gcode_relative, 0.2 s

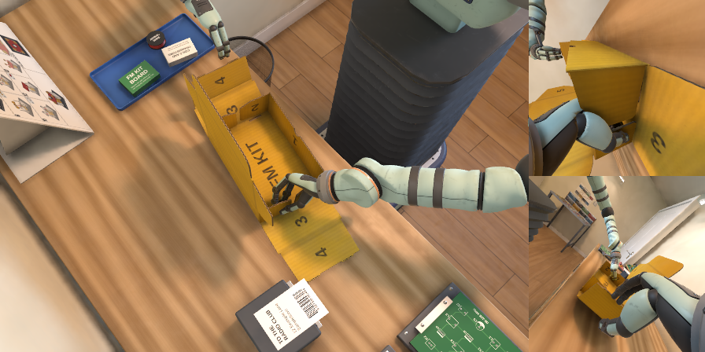R 455 -236 122, 7 35 -94, 24 90 35, 36, tips 13 15 104, 17 64 106, 3 63 105. L 578 104 29, 75 -2 -66, 7 100 4, 0, tips 13 -31 104, 17 -41 105, 4 -43 104. Base. Camera 816 345 979, -25 -31 -92, -76 65 -1

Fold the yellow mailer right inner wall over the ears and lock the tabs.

T1 G91 G1 X-1.1 Y3.4 Z-23.1 A1.7 B-0.2 C-0.2 S35.6
